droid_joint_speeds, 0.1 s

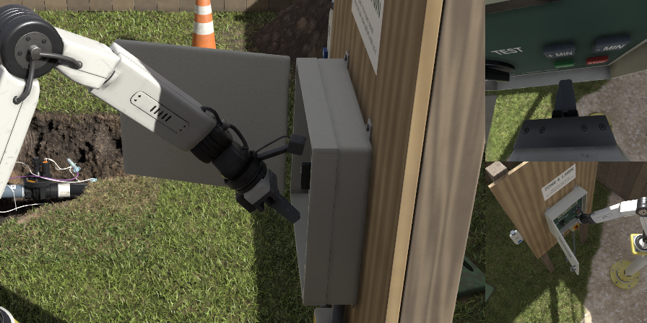R joints 12 20 114 -73 24 97, 597 -175 1095, 49 -50 -72, -71 -70 1, 0. Camera -238 -868 1822, 62 60 -50, 70 -72 1

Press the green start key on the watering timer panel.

[0.08, 0.19, -0.20, 0.00, -0.05, -0.06, 1.00]
